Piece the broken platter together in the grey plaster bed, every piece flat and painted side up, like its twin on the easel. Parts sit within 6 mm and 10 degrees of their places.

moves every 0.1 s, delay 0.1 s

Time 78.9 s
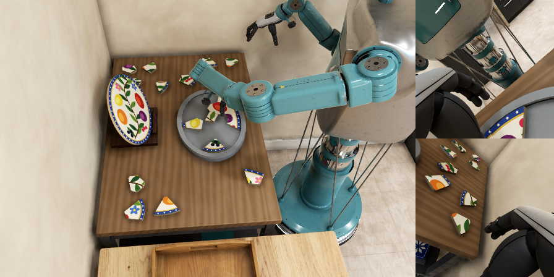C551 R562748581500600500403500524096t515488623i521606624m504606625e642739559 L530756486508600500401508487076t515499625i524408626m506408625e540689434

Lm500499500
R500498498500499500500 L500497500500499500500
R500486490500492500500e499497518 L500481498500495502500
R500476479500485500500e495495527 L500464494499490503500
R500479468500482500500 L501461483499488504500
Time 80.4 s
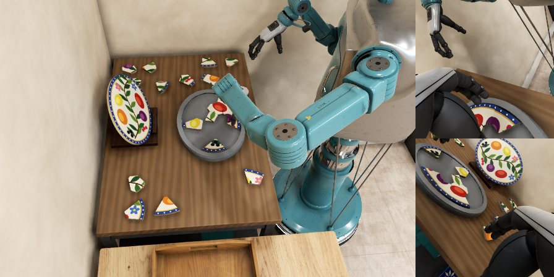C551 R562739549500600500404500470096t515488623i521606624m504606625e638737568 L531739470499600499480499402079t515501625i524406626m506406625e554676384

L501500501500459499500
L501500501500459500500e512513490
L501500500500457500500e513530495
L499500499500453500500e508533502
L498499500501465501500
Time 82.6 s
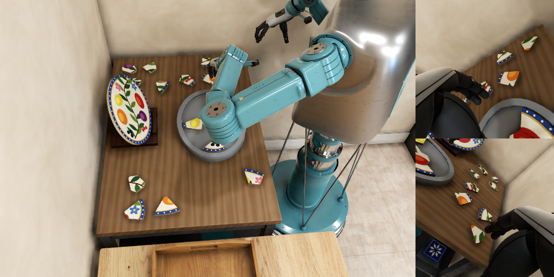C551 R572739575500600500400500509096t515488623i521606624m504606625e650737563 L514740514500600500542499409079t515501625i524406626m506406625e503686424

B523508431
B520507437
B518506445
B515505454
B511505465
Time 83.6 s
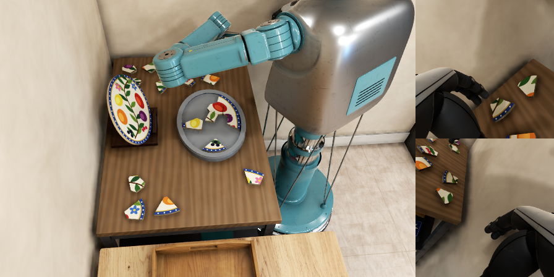C551 R587739592500600500408500539096t515488623i521606624m504606625e657737557 L513739551500600499512499401079t515501625i524406626m506406625e478686464

hold
hold
R500501500 L500501500
R500506500e511502511 L500507500e504519498
R500515500e520505522 L500515500e507538496
R500520501e521509525 L500520501e508546497
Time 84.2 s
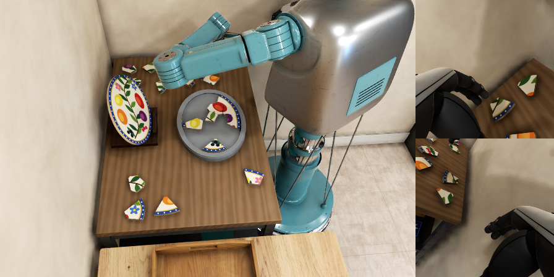C551 R587741591500600500408500539096t515488623i521606624m504606625e661738562 L513742551500600500512499401079t515501625i524406626m506406625e479694463

R500519500e518508524 L500518501e507543498
R500512500e516502522 L500512500e508535498
Re513495518 Le508523498
L500500499
R500500499
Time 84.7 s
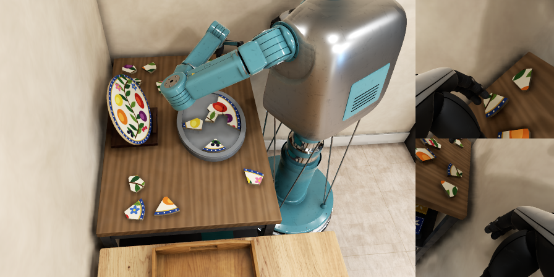C551 R587748592500600500408500539096t515488623i521606624m504606625e669739572 L513748551500600500512500401079t515501625i524406626m506406625e483709462

hold
hold
L478500504500494500500t500501500
L456500507500489500500t500496500i500501500m500503500
L447500508500487500500t500499500i499500500m500501500
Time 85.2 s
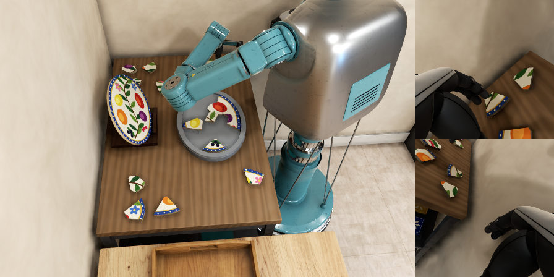C551 R587748591500600500408500539096t515488623i521606624m504606625e669739571 L510748551500600500516500401080t515501625i524406626m506406625e482709461

L446500509500486500500t500498500i500501500m500502500
L446500509500486500500t500501500i500499500m500499500
L446500508500486501500
L445500508501486501500
L446500509501486501500
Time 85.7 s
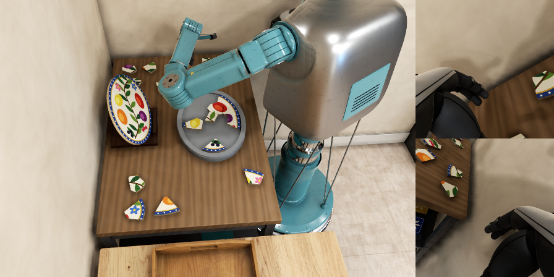C551 R587748591500600500408500539096t515488623i521606624m504606625e669739571 L477748556500600499542499409078t515499625i524406626m506407625e481705462

L446499509500486501500
L446500508500486501500
L446502509500486500500
L446503509500486501500
L447507509500486501500
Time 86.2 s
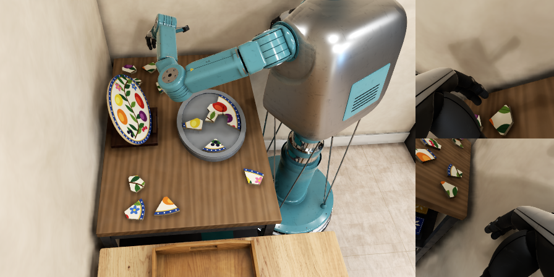C551 R587748591500600500408500539096t515488623i521606624m504606625e669739571 L451748560501600500562499422078t515500625i524406626m506407625e480705469

L448512508500486501500
L451520508501486501500
L457528507501486501500
L471534505500488501500
L485534503499490502500
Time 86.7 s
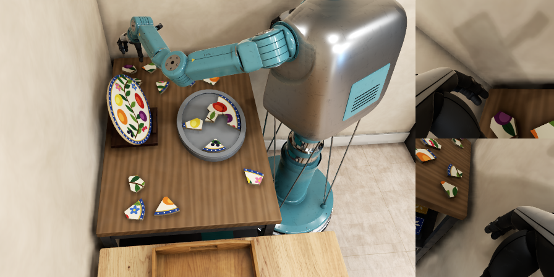C551 R587748591500600500408500539096t515488623i521606624m504606625e669739571 L422759564501600500582499443078t515500625i524406626m506407625e483706491

L495521502
L499507501
L500501500
hold
hold
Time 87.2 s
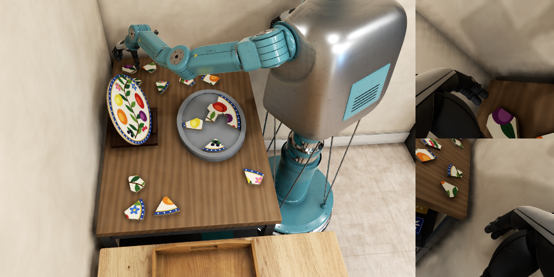C551 R587748591500600500408500539096t515488623i521606624m504606625e669739571 L420766564500600500585500448078t515500625i524406626m506407625e485707494

hold
L500510500t500497500i500504500m500505500
L500520500501499500500
L500520500t500497500i500504500m500505500
L500513500500500500500t500497500i500504500m500505500
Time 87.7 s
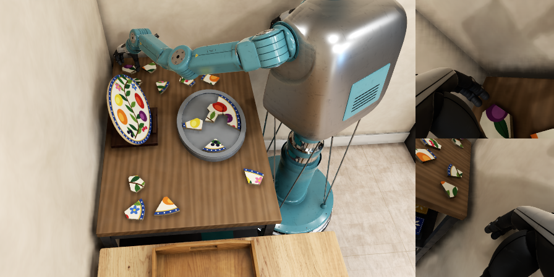C551 R587748591500600500408500539096t515488623i521606624m504606625e669739571 L420772564500600500586500449071t515497625i524410626m506411625e486708497

L500506500t500497500i500504500m500505500
L500502500t500497500i500504500m500505500
Lt500497500i500504500m500505500
Lt500497500i500504500m500505500
Lt500497500i500504500m500505500
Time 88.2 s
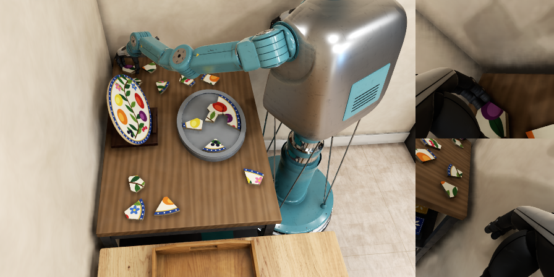C551 R587748591500600500408500539096t515488623i521606624m504606625e669739571 L420774564500600500586500448061t515493625i524416626m506418625e487709498

Lt500502500i500504500m500499500
Li500505500m500499500
Li500505500
Li500505500
Lt500497500i500501500m500502500
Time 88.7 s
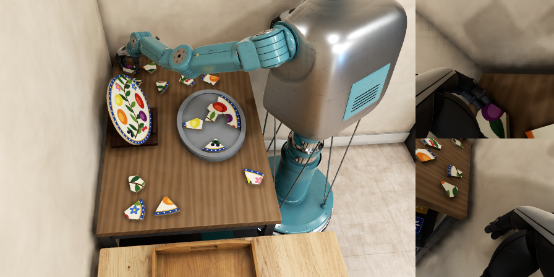C551 R587748591500600500408500539096t515488623i521606624m504606625e669739571 L420774564500600500586500448061t515496625i524422626m506418625e487709498

Lt500492500i500502499m500504499
Lt500488500i499503499m500505499
Li499504499
Lt501489500i499506500m500505500
hold
Lm500505499
Li500506499
L500501499
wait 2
L500487500
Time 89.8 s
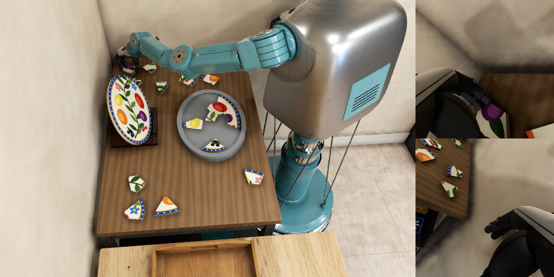C551 R587748591500600500408500539096t515488623i521606624m504606625e669739571 L420774564500600500586500448057t516493625i524422625m506420625e487709498

L502474500
L509463497500504500500e487493472
L521462494500508500500e486494463
L536473490500510500500e490499457
L548487486500511499500
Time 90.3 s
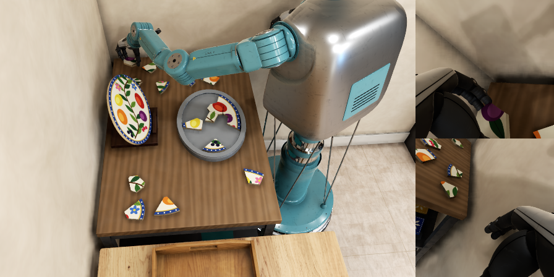C551 R587748591500600500408500539096t515488623i521606624m504606625e669739571 L426759562499600500582501442057t516494625i524422625m506421625e482707482

L553496484500512499500
L554499485500512499500
L554501485500512499500
L554501485500512499500
L554501485500512499500
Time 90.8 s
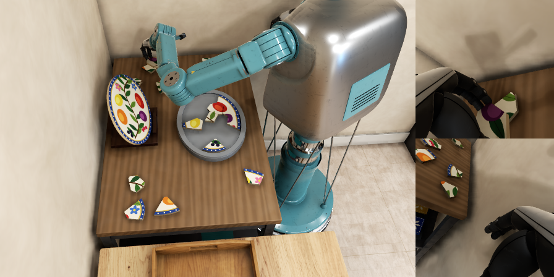C551 R587748591500600500408500539096t515488623i521606624m504606625e669739571 L454757555499600500567501426057t516494625i524422625m506421625e482708462

L553500485500512499500
L553500485499512499500
L554501485499512499500
L554501485500512499500e501496487
L552500485500512499500
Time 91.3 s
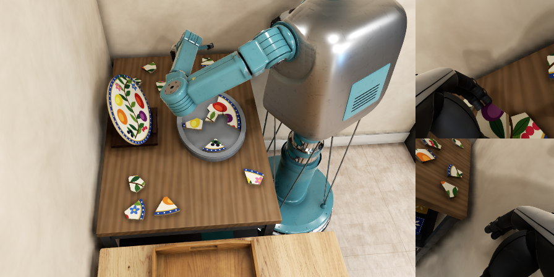C551 R587748591500600500408500539096t515488623i521606624m504606625e669739571 L480757548499600500551501414057t516494625i524422625m506421625e483707454

L544500488500510499500
L534500491500508499500
L520500495
hold
hold
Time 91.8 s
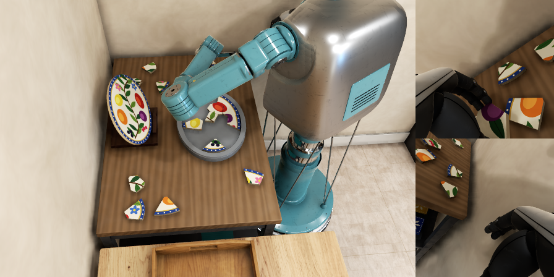C551 R587748591500600500408500539096t515488623i521606624m504606625e669739571 L501757542500600501537501407057t516494625i524422625m506421625e484707450

L499500500
Re502497501
R500494500e506488507 L500494500e505501499
R500486500e510476512 L501486500e510500497
R500480500e511469512 L500480500e512497496
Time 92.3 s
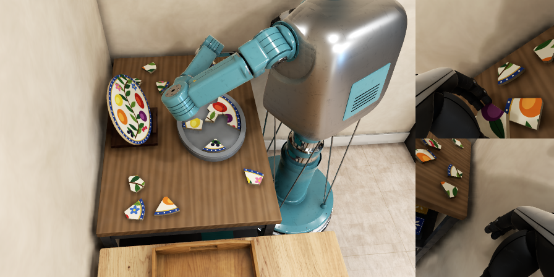C551 R587747591500600500408500539096t515488623i521606624m504606625e670737573 L501756542500600501537500407057t516494625i524422625m506421625e485707450

R500480500e510468510 L500481500e513495497
R500486500e509474509 L500487500e512499498
Re507484509 Lt499489500e510506499
hold
hold
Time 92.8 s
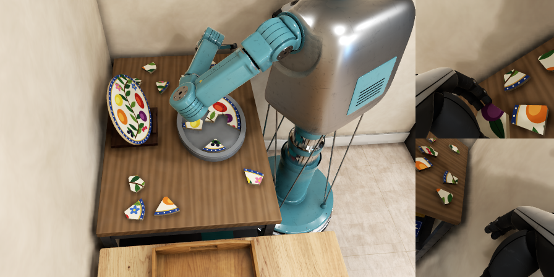C551 R587739591500600500408500539096t515488623i521606624m504606625e674723579 L501748542500600500537500407057t515494625i524422625m506421625e492707448

hold
hold
B499500501
B494499510
Lt502489500 B486497525
B476495541
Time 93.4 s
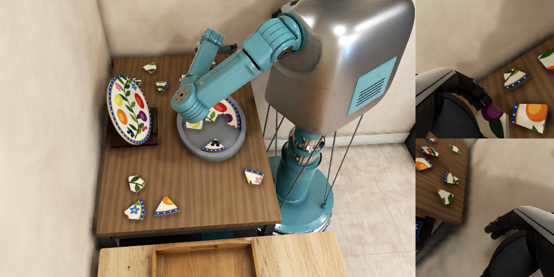C551 R586739590500600500407500537096t515488623i521606624m504606625e673723579 L501748539500600500539500408057t514494625i524422625m506420625e495707442

B468494554
B463492561
L500499499 B463492563
B465492560
B470494552
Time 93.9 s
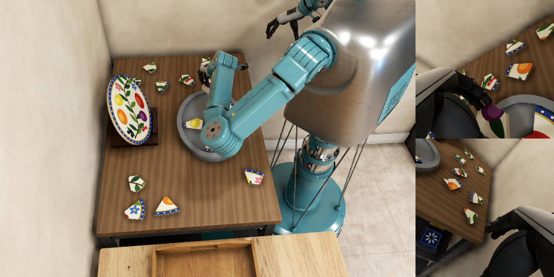C551 R581739571500600500401500515096t515488623i521606624m504606625e667723580 L509748502500600501558500419057t515494625i524422625m506421625e525707406

B477495539
L499500501499500500500 B487497523
hold
hold
hold
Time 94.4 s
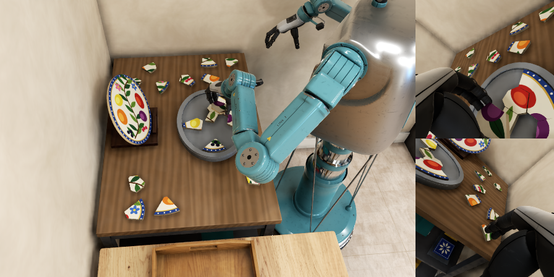C551 R580739562500600500400500505096t515488623i521606624m504606625e665723580 L515748486500600500566500425057t515494625i524422625m506421625e537707395

hold
hold
hold
L501492500500501500500
L502485500500504500500
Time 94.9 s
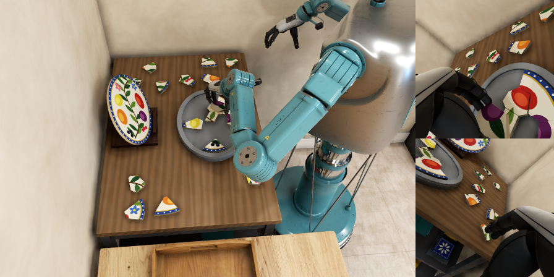C551 R579739562500600500400500505096t515488623i521606624m504606625e665723580 L515748487500600500566500425057t515494625i524422625m506421625e536706396

L505489501501510499500
L507498501501515499500
L506505500501517499500
L504509500502518499500
L503510500502518499500
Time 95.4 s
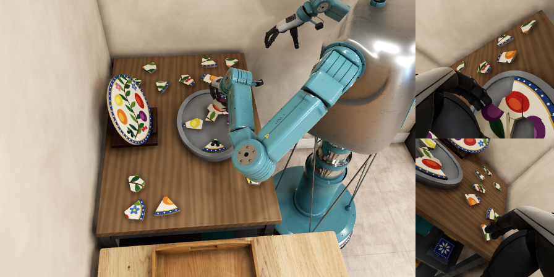C551 R579739562500600500400500505096t515488623i521606624m504606625e665723580 L517745487501600501547500412057t515494625i524422625m506421625e535701392

L502510500502518499500
L501510500502518499500
L500511500502518500500
L500511500502518500500
L500511500502518500500
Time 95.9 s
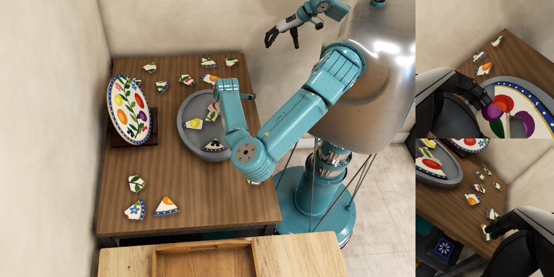C551 R579739562500600500400500505096t515488623i521606624m504606625e665723580 L518751487503600504515504401057t515494625i524422625m506421625e534698391

L500510500502518500500
L501511500502518500500
L500511500502518500500
L500511499502518500500
L500510500503518500500
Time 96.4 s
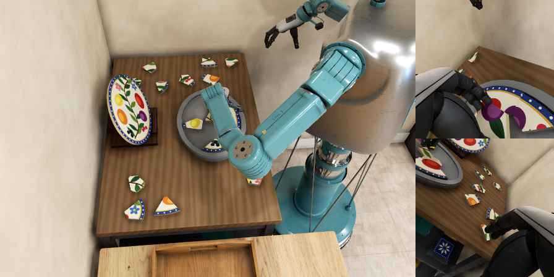C551 R579739562500600500400500505096t515488623i521606624m504606625e665723580 L519757487505600507482507402057t515494625i524422625m506421625e532700395

L500510500503518500500
L500511500502518501500
L500510500502516501500
L500506500502510501500
hold
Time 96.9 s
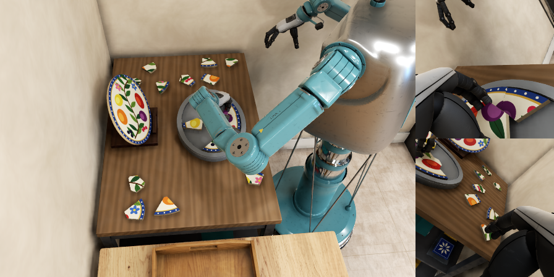C551 R579739562500600500400500505096t515488623i521606624m504606625e665723580 L519762487508599510453512413057t515494625i524422625m506421625e531705401

L500500499500501500500
hold
hold
L500503501
L500506501
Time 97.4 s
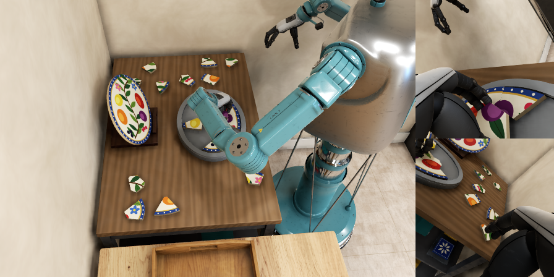C551 R579739562500600500400500505096t515488623i521606624m504606625e665723580 L519763487508599510451512414057t515494625i524422625m506421625e531705401

L500509500
L499509500
hold
hold
L500500499
